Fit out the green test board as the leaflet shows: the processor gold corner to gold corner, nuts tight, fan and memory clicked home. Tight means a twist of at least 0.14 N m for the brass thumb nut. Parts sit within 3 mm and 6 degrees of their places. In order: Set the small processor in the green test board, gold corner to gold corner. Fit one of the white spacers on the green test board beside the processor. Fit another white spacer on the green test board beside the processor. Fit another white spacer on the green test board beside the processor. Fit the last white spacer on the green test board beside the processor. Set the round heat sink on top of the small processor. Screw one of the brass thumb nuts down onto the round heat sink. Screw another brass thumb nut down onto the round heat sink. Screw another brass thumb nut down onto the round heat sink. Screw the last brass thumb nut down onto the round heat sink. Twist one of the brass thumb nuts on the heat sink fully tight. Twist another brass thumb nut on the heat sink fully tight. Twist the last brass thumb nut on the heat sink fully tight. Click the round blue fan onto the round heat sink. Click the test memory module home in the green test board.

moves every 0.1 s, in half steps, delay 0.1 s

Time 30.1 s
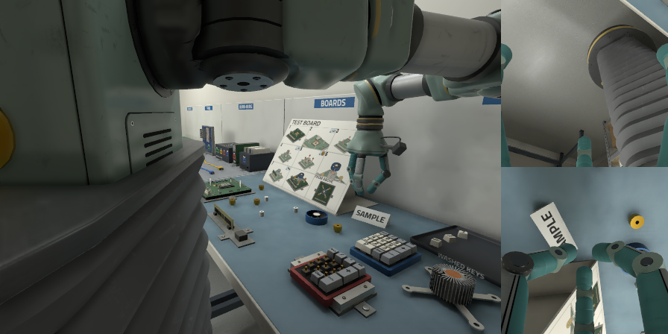C513 R577547402499600500402500519019t500482646i515509646m485508647e589482335 L426502415499600500600501500142t500582647i571459647m429459647e356453395

B497491500
hold
hold
hold
hold
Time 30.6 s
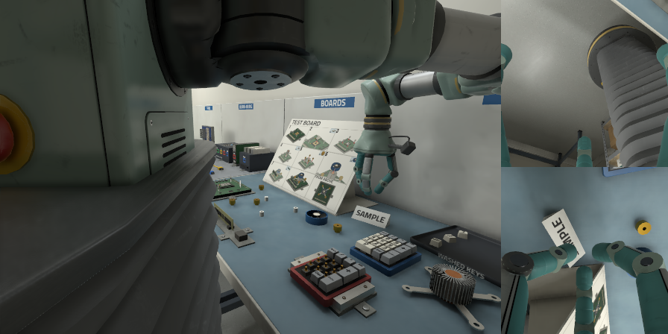C513 R579547402500600499402500519019t500482646i515509646m485508647e594482333 L428503414500600500600500500142t500582647i571459647m429459647e361453393

hold
hold
hold
hold
hold
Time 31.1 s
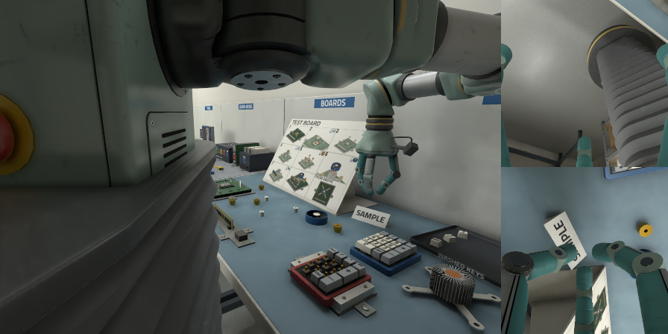C513 R580547401500600499402500519019t500482646i515509646m485508647e594482332 L429503414500600500600500500142t500582647i571459647m429459647e362452394

hold
hold
hold
R513496484500502500500
R530496471501504498500
